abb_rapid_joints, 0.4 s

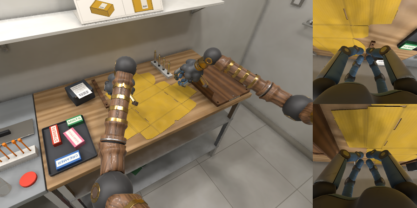R joints 36 55 -62 80 39 -72 -29, 939 -230 935, 56 13 -82, 40 82 41, 17, tips 0 -18 178, 18 0 179, 0 18 178, -18 0 179. L joints 21 56 -50 77 26 -90 -3, 936 165 975, 48 4 -88, -74 55 -38, 17, tips 0 19 179, 18 0 178, 0 -18 178, -19 0 179. Torso joints 345. Base. Camera 263 338 1607, 60 -36 -72, -49 -87 3
T_ROB_R: MoveAbsJ [36.2,55.0,-62.0,80.2,39.4,-72.2,-29.2], vmax, fine, tool0;
T_ROB_R: g_MoveTo 17.2;
T_ROB_R: Set_thumb [0.0,-18.4,178.4];
T_ROB_R: Set_index [18.4,0.0,178.5];
T_ROB_R: Set_middle [0.0,18.4,178.5];
T_ROB_R: Set_ring [-18.5,0.0,178.5];
T_ROB_L: MoveAbsJ [20.5,56.1,-50.1,76.7,26.0,-89.6,-2.7], vmax, fine, tool0;
T_ROB_L: g_MoveTo 17.3;
T_ROB_L: Set_thumb [0.0,18.6,178.7];
T_ROB_L: Set_index [18.4,0.0,178.5];
T_ROB_L: Set_middle [0.0,-18.3,178.4];
T_ROB_L: Set_ring [-18.6,0.0,178.7];
Set_torso [344.5];
Set_base [0.0,0.0,0.0];

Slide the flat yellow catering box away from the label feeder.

T_ROB_R: g_MoveTo 17.6;
T_ROB_R: Set_index [19.0,0.0,178.5];
T_ROB_R: Set_middle [0.0,19.0,178.5];
T_ROB_R: Set_ring [-19.0,0.0,178.5];
T_ROB_L: MoveAbsJ [23.4,57.2,-55.4,74.9,29.0,-89.3,-1.7], vmax, fine, tool0;
T_ROB_L: Set_thumb [0.0,18.5,178.7];
T_ROB_L: Set_index [18.5,0.0,178.4];
T_ROB_L: Set_ring [-18.7,0.0,178.4];
Set_base [0.1,0.0,0.0];
